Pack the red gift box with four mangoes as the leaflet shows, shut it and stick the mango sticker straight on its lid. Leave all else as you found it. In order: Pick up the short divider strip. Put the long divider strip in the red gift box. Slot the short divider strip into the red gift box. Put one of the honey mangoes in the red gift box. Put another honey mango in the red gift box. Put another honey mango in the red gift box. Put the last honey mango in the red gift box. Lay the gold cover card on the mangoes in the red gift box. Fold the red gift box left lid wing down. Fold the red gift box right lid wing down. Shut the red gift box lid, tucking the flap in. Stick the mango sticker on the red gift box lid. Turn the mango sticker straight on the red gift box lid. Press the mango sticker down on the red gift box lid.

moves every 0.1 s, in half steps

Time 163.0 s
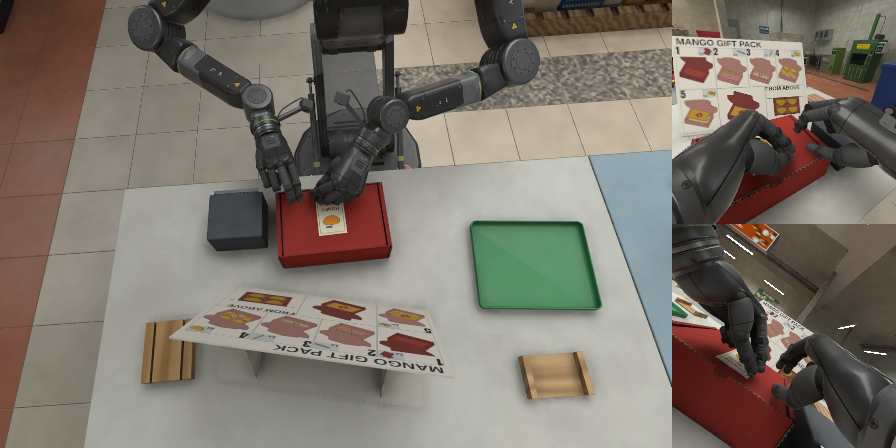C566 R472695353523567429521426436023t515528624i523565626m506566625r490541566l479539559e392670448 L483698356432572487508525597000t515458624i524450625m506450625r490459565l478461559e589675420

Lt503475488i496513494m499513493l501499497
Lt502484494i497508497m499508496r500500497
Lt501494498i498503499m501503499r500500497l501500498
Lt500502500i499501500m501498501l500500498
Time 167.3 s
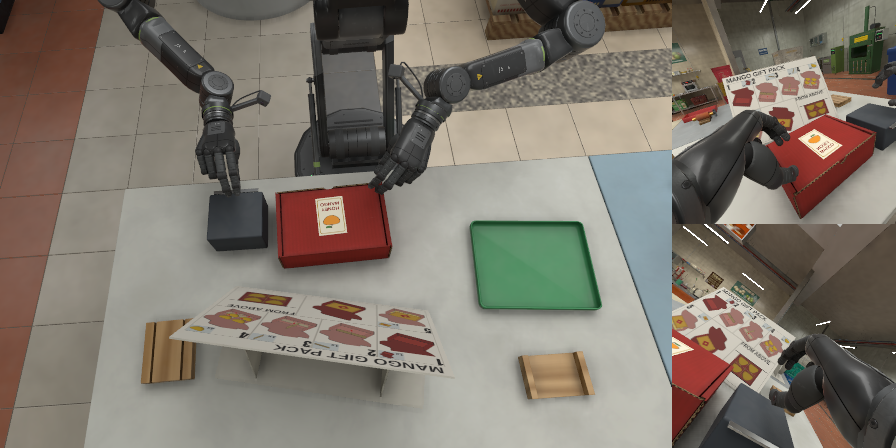C566 R442685353513561422510421440040t515519625i523574626m506574626r490541566l479539559e380653458 L516686358446580474516540590040t515481625i523426625m507426626r490459566l478461559e617660427

R399484503492516499500 L601484510474502471500
R423488501494512500500 L599486509474502473500
R449490500496508500500 L597486508474504473500e561460555
R470494500 L593486509476504474500
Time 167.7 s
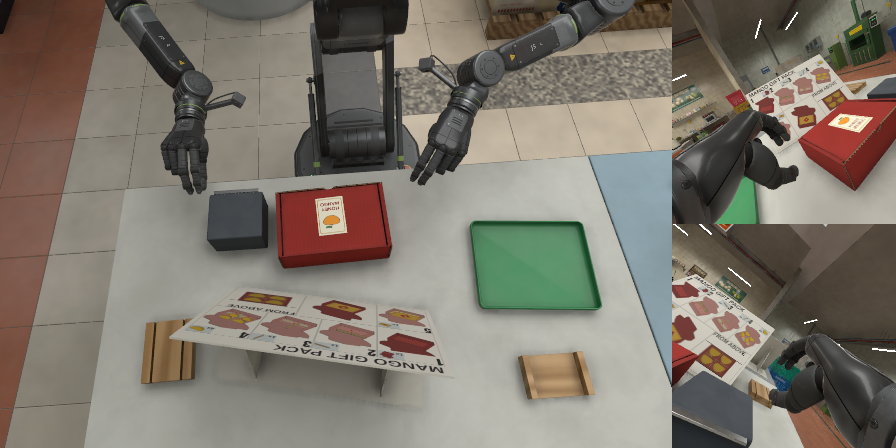C566 R424682353506557418505418443040t515520624i523574626m506574626r490541566l479539559e376643463 L540683360465583457529553580040t515481625i523426625m507426626r490460566l478461559e631653438

R487496500 L583486507479502477500
R497498501500502500500 L564492505485502484500
L544494503490502488500
L525496501494500493500
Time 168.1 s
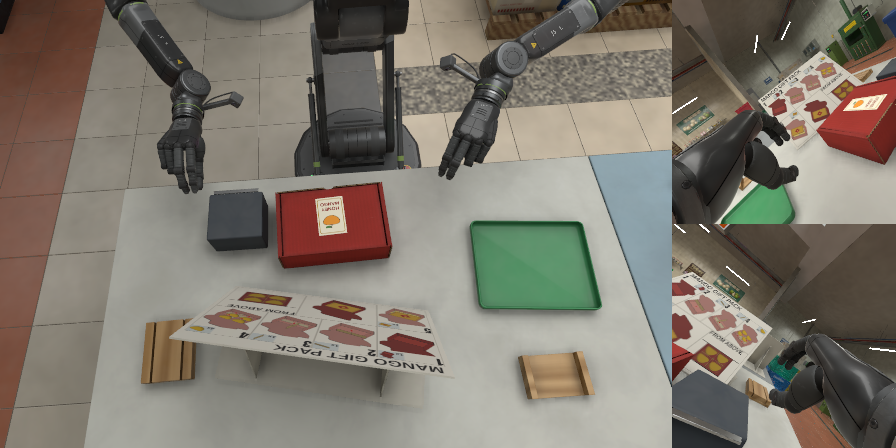C566 R423681353505557418504418443040t515520624i523574626m506574626r490541566l479539559e376642463 L552681361474582449536557573040t515481625i523426625m507426626r490460566l478461559e638648447

L511498500497500497500
hold
hold
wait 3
L501500498
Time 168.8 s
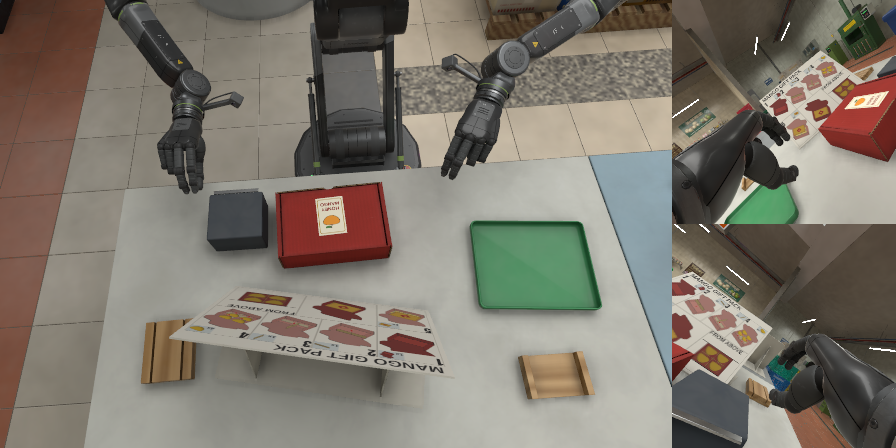C566 R423682353505557418504418443040t515520624i523574626m506574626r490541566l479539559e376642463 L553681360474582448537558573040t515481625i523426625m507426626r490460566l478461559e638647448

hold
hold
hold
hold
